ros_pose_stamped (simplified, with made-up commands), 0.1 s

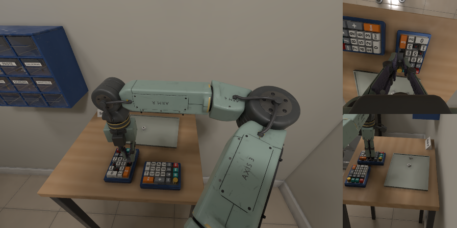R 576 112 73, 0 0 -100, 3 100 0, 14. Base. Camera 242 -8 510, 78 -7 -62, -10 -100 0
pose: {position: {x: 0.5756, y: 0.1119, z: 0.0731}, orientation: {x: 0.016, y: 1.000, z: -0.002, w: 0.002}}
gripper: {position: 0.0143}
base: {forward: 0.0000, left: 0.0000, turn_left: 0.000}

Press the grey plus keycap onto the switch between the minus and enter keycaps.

pose: {position: {x: 0.5702, y: 0.1161, z: 0.0690}, orientation: {x: 0.068, y: 0.998, z: -0.001, w: 0.000}}
gripper: {position: 0.0110}
base: {forward: 0.0001, left: 0.0001, turn_left: 0.000}
